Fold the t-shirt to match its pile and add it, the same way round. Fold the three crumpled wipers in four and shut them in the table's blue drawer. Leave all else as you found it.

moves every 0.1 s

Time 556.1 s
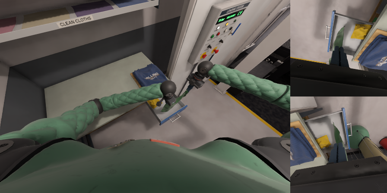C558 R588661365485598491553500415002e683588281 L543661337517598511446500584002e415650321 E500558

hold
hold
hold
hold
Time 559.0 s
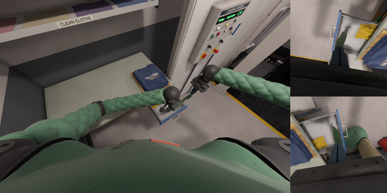C558 R595661355485598491553500415002e689581271 L549661326521597514446500584002e420654317 E500558

R519499470 L517500469502501497500
R517500473 L515500471502501497500
R513500479 L511500478501500497500
R507501486 L506501485
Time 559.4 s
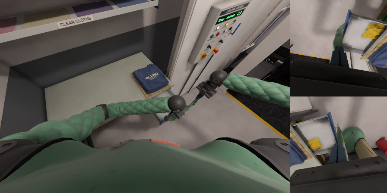C558 R601661346485598491553501415002e693572262 L555661316525596516447500585002e426658314 E500558

R503505493 L502506492500500498500
R500511498 L500512497
R499518499 L499519500
R499523499 L499523500
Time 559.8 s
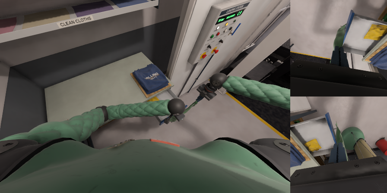C558 R603666344485598491553500415002e693573261 L556667314526595516447501585002e425660312 E500558

R499525499 L499524500e494501497
R498522501 L498522500
R496516504 L496517504500500501500
R493511508e494514513 L493512508
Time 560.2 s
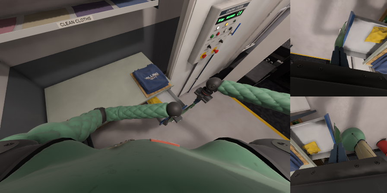C558 R602676345485598491553500415002e691578263 L556676315526595516447500585002e421660310 E500558

R489508514e492516518 L489509514500500501500
R487507519 L486508519499500501500
R486508521 L486507521499500501500
R485509521 L485508521499500502500
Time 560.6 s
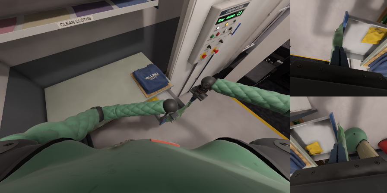C558 R598680352485598491553500415002e688585270 L551680323524596515447500585002e416659311 E500558

R486509520 L486509520499500502500
R487509519 L487510519499500502500
R487511518 L487512518499500503500
R487512518 L487512518499500503500
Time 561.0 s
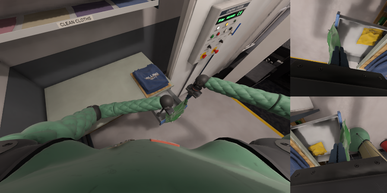C558 R593685360485598491553500415002e683593277 L546685331521597513447500585002e411656312 E500558

R487513518 L487513518498500503500
R488514518 L487514517
R489515516 L488515516499500502500
R489515514 L489516515
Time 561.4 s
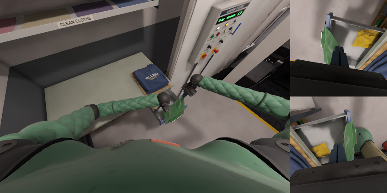C558 R588692368485598491553500415002e678601283 L541692338517598511447500585002e408655312 E500558

R490516513 L490517514499500502500
R491517512 L491517512
R491518512 L492517512499500501500
R492518511 L492518511
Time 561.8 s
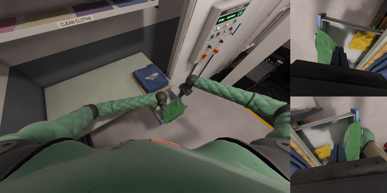C558 R584700373485598491553500415002e673607288 L537700344515598509447500585002e406654312 E500558

R492517510 L493517509500500501500e500498504
R493517508 L493518508500500502500
R494517507 L494517508499500502500
R495516507 L494517507
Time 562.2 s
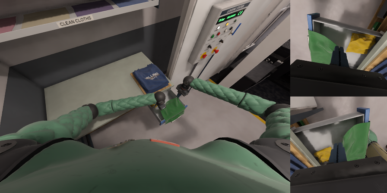C558 R582707377485598491553500415002e668612291 L535707348513599508447500585002e406654312 E500558

R494515507 L494515507499500501500
R494513508 L493513508
R492511510 L492511510
R490509513501500500500 L490510513501500501500
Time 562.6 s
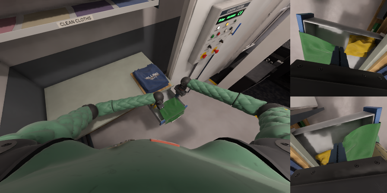C558 R579714381485598491553500415002e664616295 L533714352512599507447500585002e405654312 E500558

R489507515502500500500 L489508515502500501500
R489506515502500501500e485508515 L489506516502500501500
R491504512502500501500 L491504513502500501500
R493502509502500501500 L494502509
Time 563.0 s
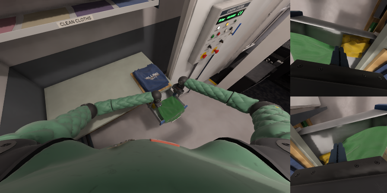C558 R576717387484598492553502415002e659619299 L529717357510599509447498585002e404653313 E500558

R496500504 L496501503
hold
hold
hold
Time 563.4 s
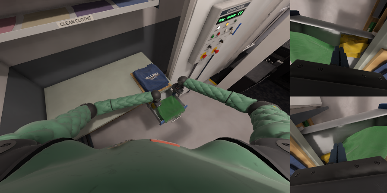C558 R575718389483598494553504415002e659620299 L528718359510599510447497585002e403653313 E500558

hold
hold
R500498500
hold
